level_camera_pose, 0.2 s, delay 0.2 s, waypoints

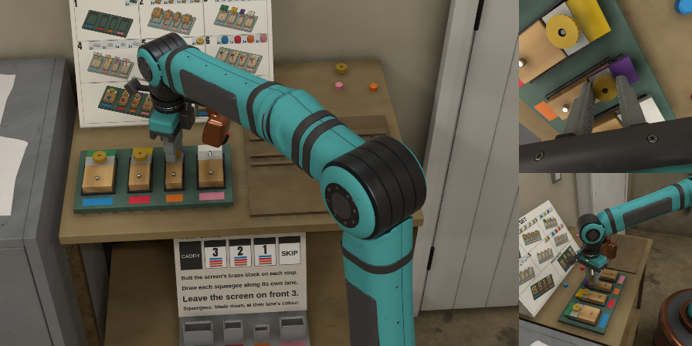R -178 1161 1289, 0 100 0, 27 0 96, 25. Camera 1211, 0 69 73, 100 1 0
R455790572500600500527500596025

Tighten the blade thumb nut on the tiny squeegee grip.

R455791572500600500528500596039
